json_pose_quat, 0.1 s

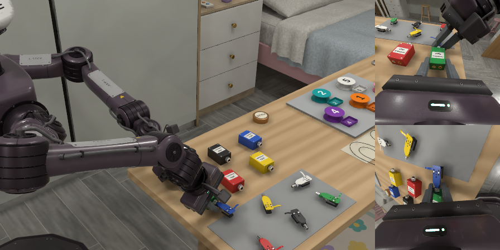R 383 -509 20, 55 4 -84, -82 -20 -54, 20. L 380 -441 24, 8 -92 -37, -100 -9 0, 40. Camera -225 -1129 803, 54 65 -54, 77 -64 0
{"right": {"position": [0.383, -0.509, 0.020], "rotation": [0.197, -0.745, 0.602, -0.208], "gripper": 0.020}, "left": {"position": [0.380, -0.441, 0.024], "rotation": [0.378, 0.611, -0.561, 0.412], "gripper": 0.040}}

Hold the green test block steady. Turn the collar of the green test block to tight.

{"right": {"position": [0.383, -0.508, 0.021], "rotation": [0.198, -0.747, 0.600, -0.205], "gripper": 0.015}, "left": {"position": [0.381, -0.443, 0.023], "rotation": [0.377, 0.612, -0.561, 0.411], "gripper": 0.035}}
